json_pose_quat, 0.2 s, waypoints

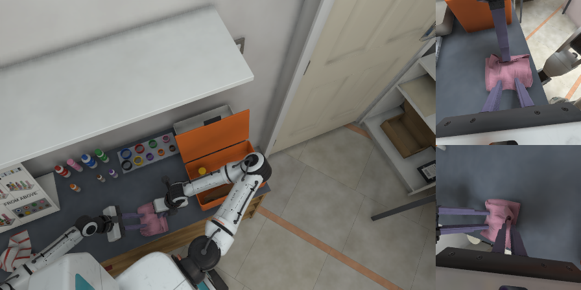R 320 -198 29, 15 39 -91, -33 -84 -42, 12. L 356 -117 20, -21 -54 -81, -93 36 0, 35. Base. Camera -13 -242 1281, 31 -26 -91, -65 -76 -1
{"right": {"position": [0.320, -0.198, 0.029], "rotation": [0.212, -0.960, 0.181, -0.039], "gripper": 0.012}, "left": {"position": [0.356, -0.117, 0.020], "rotation": [0.251, 0.538, -0.785, 0.175], "gripper": 0.035}, "base": [0.000, 0.000, 0.000]}

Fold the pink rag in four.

{"right": {"position": [0.317, -0.201, 0.031], "rotation": [0.204, -0.961, 0.182, -0.036]}, "left": {"position": [0.356, -0.114, 0.017], "rotation": [0.249, 0.539, -0.787, 0.169]}}
